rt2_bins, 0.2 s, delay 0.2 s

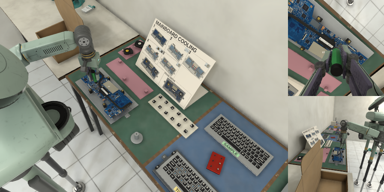R 503 219 150, 0 0 -100, -62 78 0, 20. Base. Camera 227 -494 974, 38 45 -81, 76 -65 0

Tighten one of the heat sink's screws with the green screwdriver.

0 127 127 128 128 128 216 255 128 128 128
